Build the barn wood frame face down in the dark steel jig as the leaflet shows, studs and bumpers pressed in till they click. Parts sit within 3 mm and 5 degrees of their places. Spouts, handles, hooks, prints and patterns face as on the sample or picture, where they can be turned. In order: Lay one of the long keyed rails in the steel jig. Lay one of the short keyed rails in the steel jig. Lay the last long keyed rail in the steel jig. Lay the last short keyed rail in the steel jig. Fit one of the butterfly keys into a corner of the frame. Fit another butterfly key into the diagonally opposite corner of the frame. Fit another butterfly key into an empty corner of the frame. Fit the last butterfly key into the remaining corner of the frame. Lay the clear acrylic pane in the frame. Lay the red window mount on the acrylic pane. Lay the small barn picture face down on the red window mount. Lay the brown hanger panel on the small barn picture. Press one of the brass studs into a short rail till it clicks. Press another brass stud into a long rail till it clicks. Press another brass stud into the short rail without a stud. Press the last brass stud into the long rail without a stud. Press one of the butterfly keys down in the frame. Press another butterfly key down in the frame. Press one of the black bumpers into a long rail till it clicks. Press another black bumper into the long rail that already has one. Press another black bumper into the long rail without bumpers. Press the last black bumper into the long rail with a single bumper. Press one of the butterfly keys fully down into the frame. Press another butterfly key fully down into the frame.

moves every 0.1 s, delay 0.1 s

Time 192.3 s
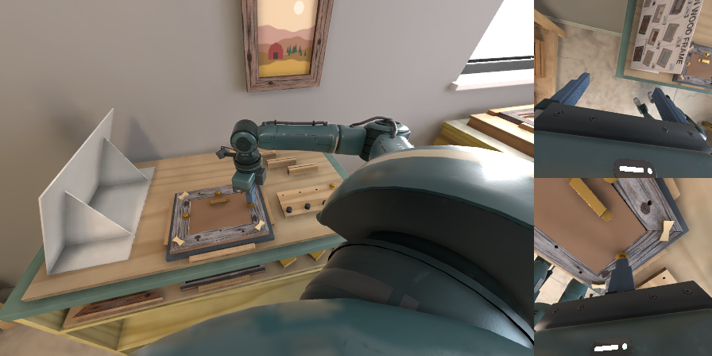C542 R488612353499600499529501596000e563558346 L356529287493594533598500519110e385513208 E455542

R500500500
hold
R500499500
R500495500
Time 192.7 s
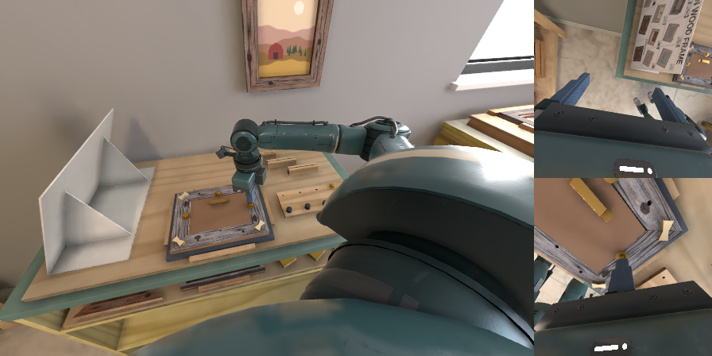C542 R488612353499600499529501596000e564558346 L356529287493594533598500519110e385513208 E455542

R501490501500500500527
R511487504
R523486507
R536493512
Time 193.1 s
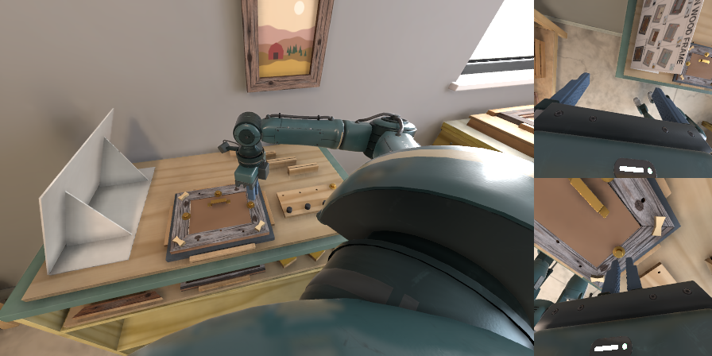C542 R491608354499600500529501596016e566556346 L356529287493594533598500519110e385513208 E455542

R544500515
R548504517
R549506517
R549506517
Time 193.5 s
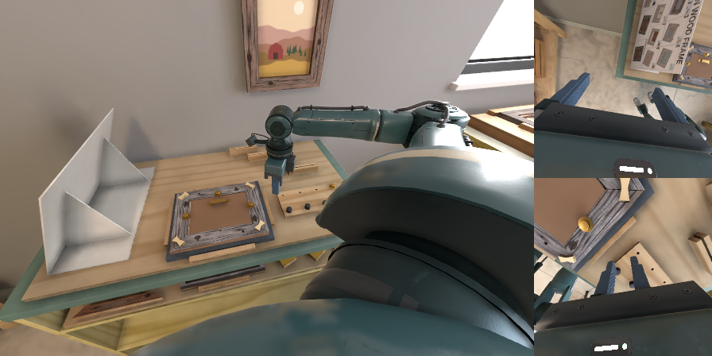C542 R510608361499600499529501596027e581547339 L356529287493594533598500519110e385513208 E455542

R549506516
R549506517
R549506517
R549506517
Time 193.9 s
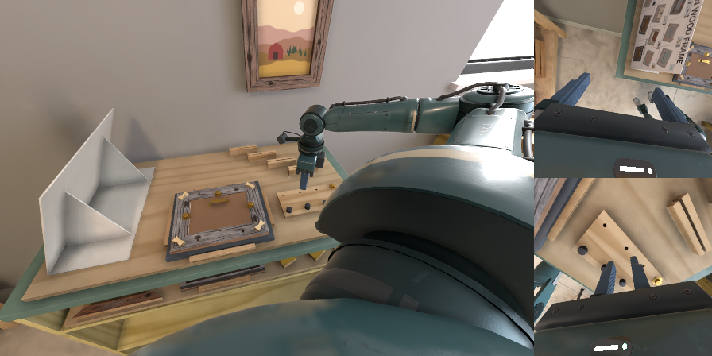C542 R532611368499600499529501596027e592536330 L356529287493594533598500519110e385513208 E455542

R546505516
R542505514e509490488
R536505512
R525503509
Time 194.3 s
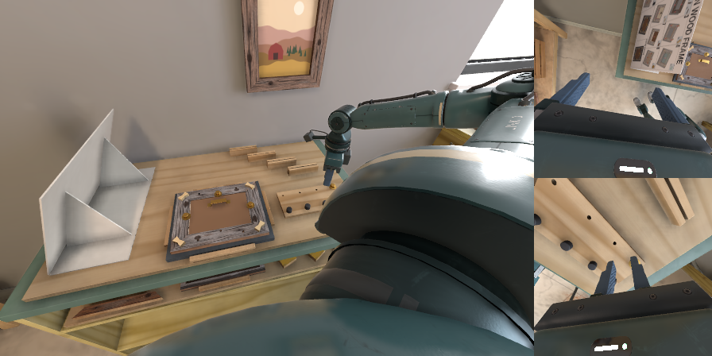C542 R551613375498600500529501596027e597529324 L356529287493594533598500519110e385513208 E455542

R516502505
R506501502
hold
hold
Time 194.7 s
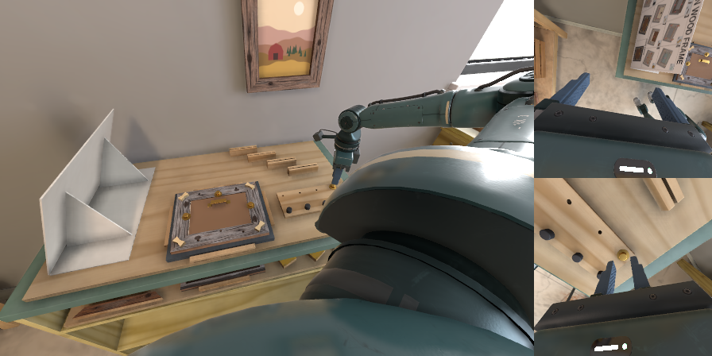C542 R557614377498600500529501596027e599527322 L356530287493594533598500519110e385513208 E455542

hold
hold
R500500500
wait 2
R500504501
R500508501
R499513500
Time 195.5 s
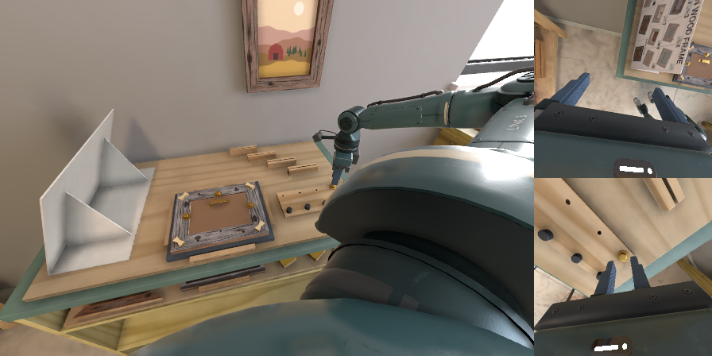C542 R557615378498600500529501596027e598528323 L356530287493594533598500519110e385513208 E455542

R499515500
R500513501
R500509500
R500505500
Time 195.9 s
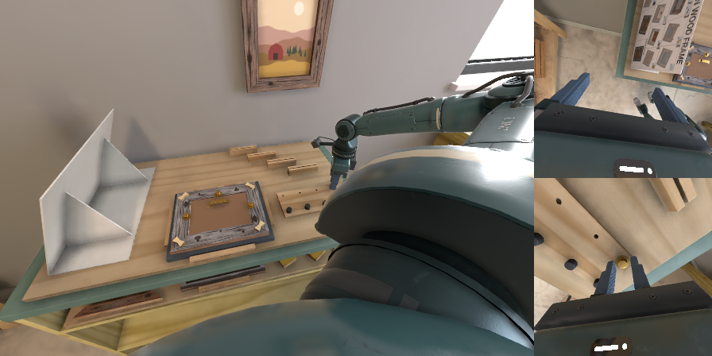C542 R556621378498600500529501596027e597530324 L356530287493594533598500519110e385513208 E455542

hold
hold
R500500500500500500473
hold
hold
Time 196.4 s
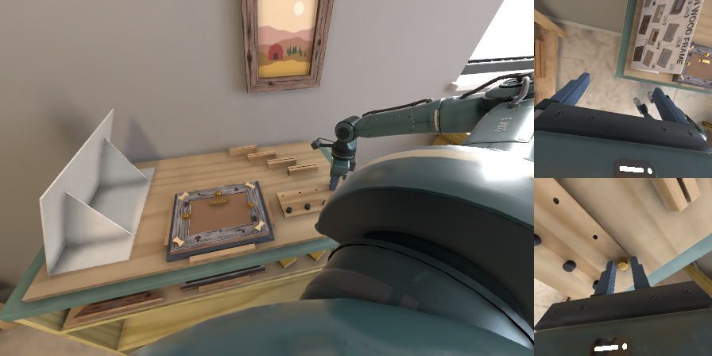C542 R556622378499600500529501596026e597530325 L356530287493594533598500519110e385513208 E455542

hold
hold
hold
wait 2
R500494500
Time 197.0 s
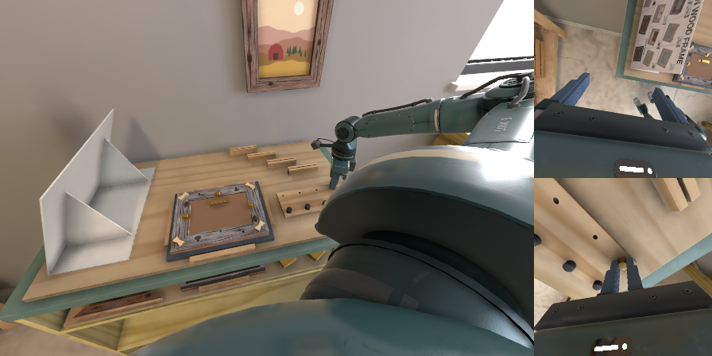C542 R556622378499600500529501596013e597530325 L356530287493594533598500519110e385513208 E455542

R499488499
R489484494
R477483488
R465487482
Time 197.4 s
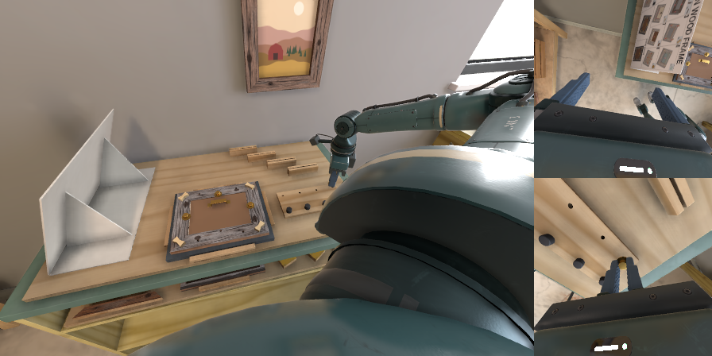C542 R553617376498600500529501596013e598529324 L356530287493594533598500519110e385513208 E455542

R457492477
R452496475
R452497475
R452498475
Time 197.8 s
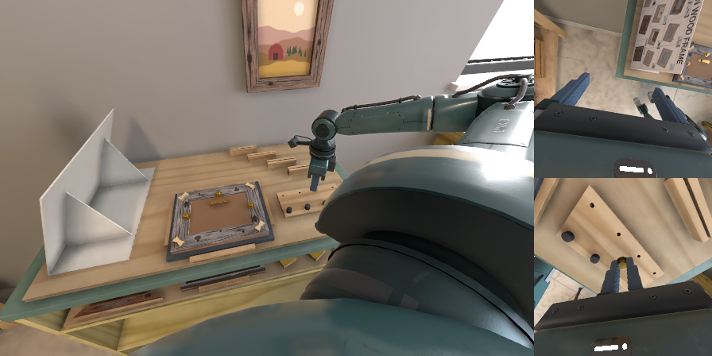C542 R535613366499600500529501596013e596531327 L356530287493594533598500519110e385513208 E455542

R452498475
R452498475
R453498476
R453498476
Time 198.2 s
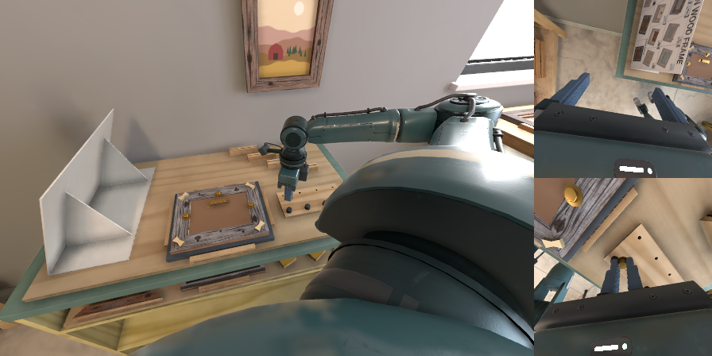C542 R514612354499600500529501596013e588542335 L356530287493594533598500519110e385513208 E455542

R453498476
R453498475e457524519
R453498475e454522517
R453497476
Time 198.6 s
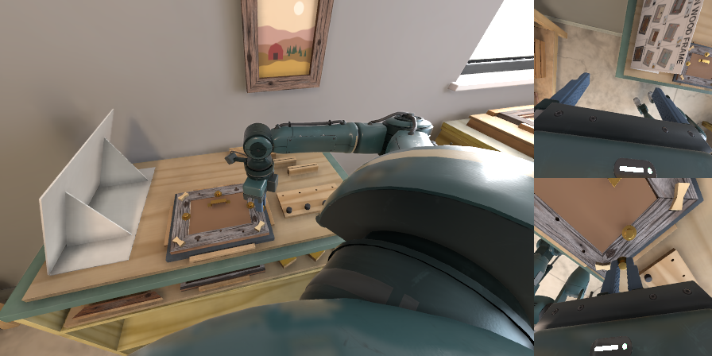C542 R493610343500600500529500596013e571554343 L356529287493594533598500519110e385513208 E455542

R453498475
R458498478
R465498481
R475499486
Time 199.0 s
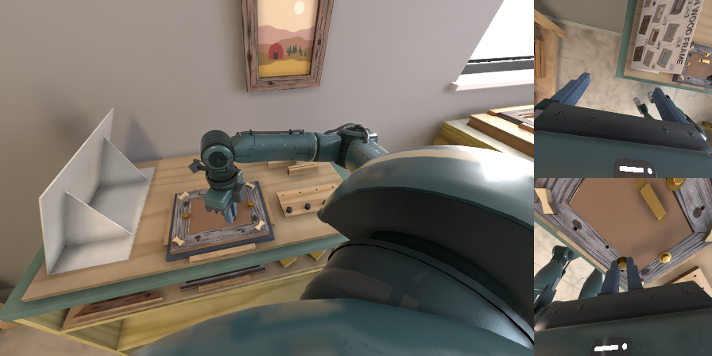C542 R474609333500600499529501596013e550563348 L356529287493594533598500519110e385513208 E455542

R485500492
R493500497
hold
hold
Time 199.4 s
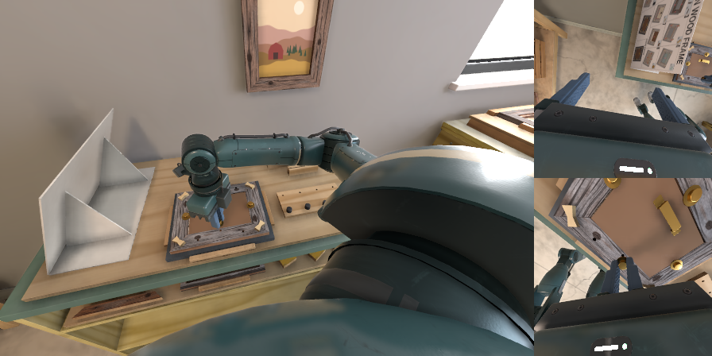C542 R468609330500600499529501596013e541565348 L356529287493594533598500519110e385513208 E455542

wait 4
R500504500
R500509499
R500512499
R500513500
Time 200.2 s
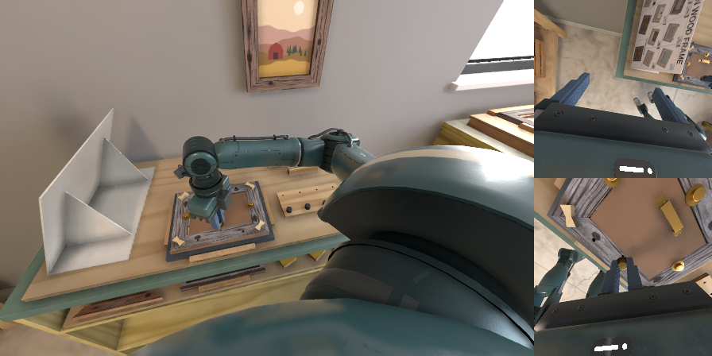C542 R468611330500600499529501596013e541566348 L356529287493594533598500519110e385513208 E455542

R501511500
R501509500
R501508500
R501509500
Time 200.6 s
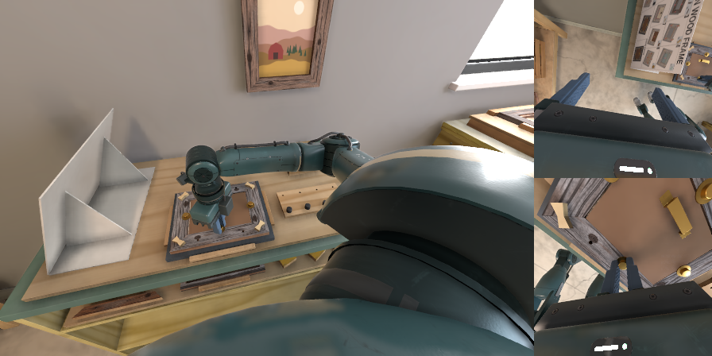C542 R468616330500600499529501596013e542568347 L356529287493594533598500519110e385513208 E455542

R502511499
R503516499500500499500
R503520499
R504523499
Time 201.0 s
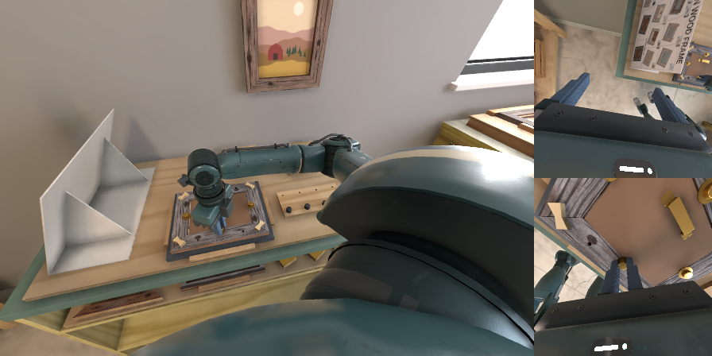C542 R468617331499600500529500596013e542568347 L356529287493594533598500519110e385513209 E455542

hold
hold
R503517499
R502511499
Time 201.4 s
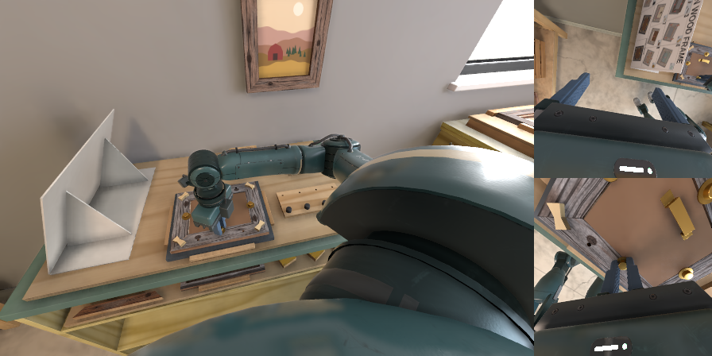C542 R468617331498600501529500596014e542569347 L356529287493594533598500519110e385513209 E455542

R501506500
R501502500499500499510
R501501500
R500501498
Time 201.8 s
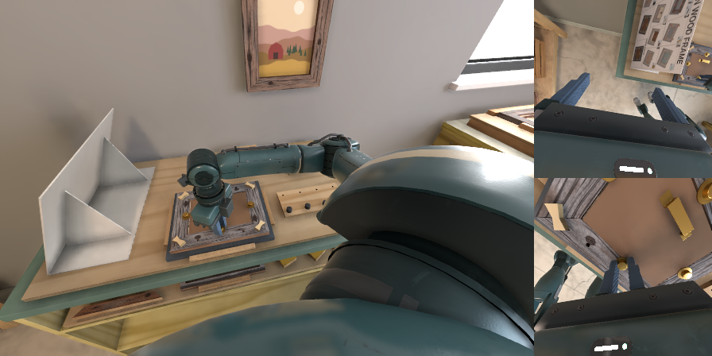C542 R468617330500600500529500596022e542568347 L356529287493594533598500519110e385513208 E455542

hold
hold
R500500500
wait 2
R500496500
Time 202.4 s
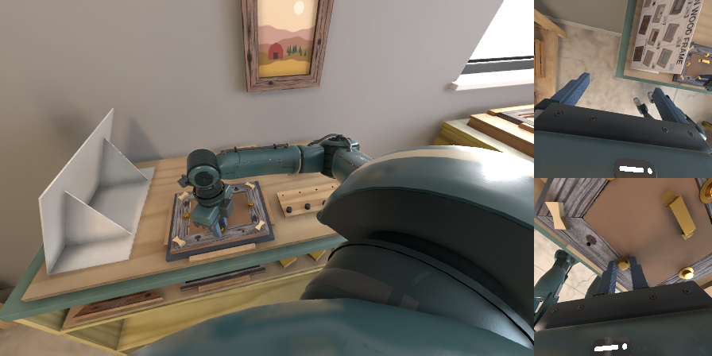C542 R468617330500600500529500596024e542568347 L356529287493594533598500519110e385513208 E455542

R499491500500500500476
R494485499500502500500
R488483496500504500500
R475489491500507500500e472499500
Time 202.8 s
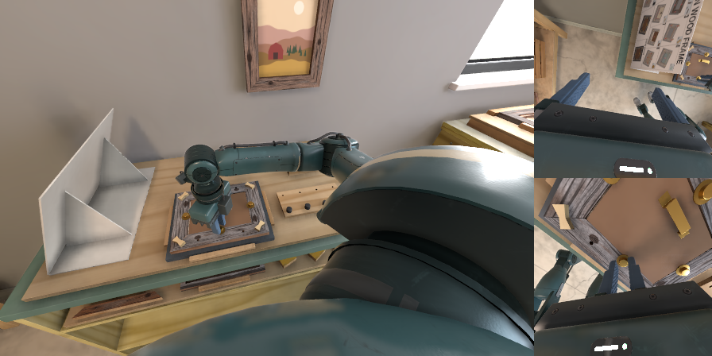C542 R467613330500600500530500595014e541567347 L356529287493594533598500519110e385513208 E455542

R463498486500511500500e460503496
R459502485500512500500
R461502486500511500500
R468503489500509501500
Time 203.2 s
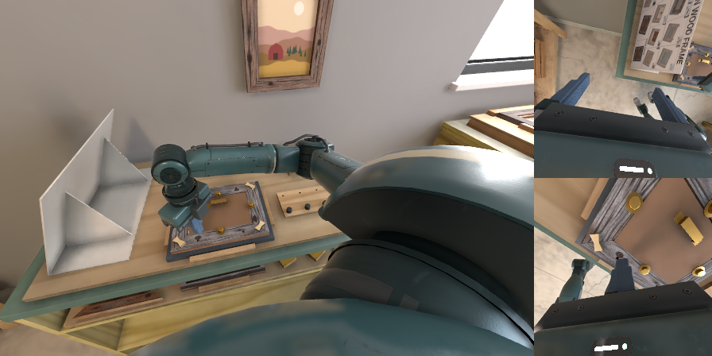C542 R454611324500600500543500590000e525569346 L356530287493594533598500519110e385513208 E455542

R477506492500507501500
R488508496
R497508498
R500506500
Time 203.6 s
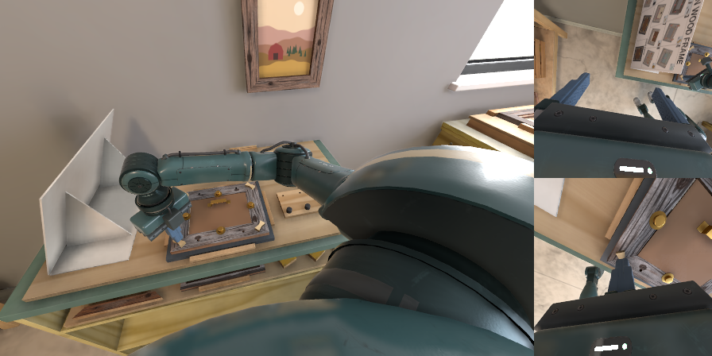C542 R443613321500600499552501585000e515571342 L356530287493594533598500519110e385513208 E455542

hold
R500503500
R501505500
R502509500
